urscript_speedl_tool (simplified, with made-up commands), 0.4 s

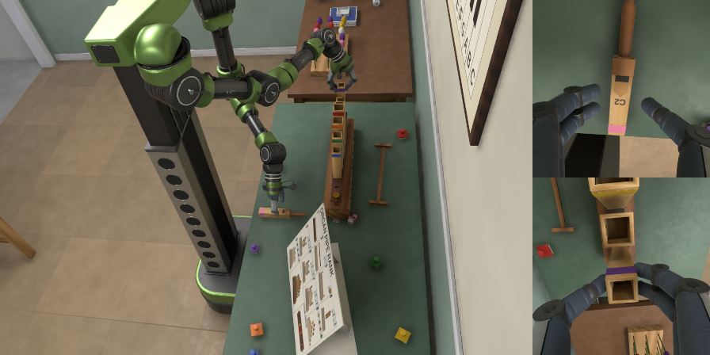R 132 1186 1446, -3 100 1, -99 -3 14, 24, tips 0 -20 144, 12 21 146, -12 21 145. L -160 1415 1057, 0 100 0, -17 0 -99, 46, tips 0 32 145, 12 -31 146, -12 -31 147. Base. Camera 1481, -11 76 64, 99 14 0

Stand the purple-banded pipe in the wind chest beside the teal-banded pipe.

right: speedl(in_tool([0.001, -0.001, 0.016, 0.00, 0.00, 0.00]), a=5)
right: rq_move(238)
right: set_thumb([0.000, 0.000, 0.000])
right: set_index([0.000, 0.000, 0.000])
right: set_middle([0.000, 0.000, 0.000])
left: speedl(in_tool([0.000, 0.000, 0.000, 0.00, 0.00, 0.00]), a=5)
left: rq_move(163)
left: set_thumb([0.000, 0.000, 0.000])
left: set_index([0.000, 0.000, 0.000])
left: set_middle([0.000, 0.000, 0.000])
set_base([0.000, 0.000, 0.000])
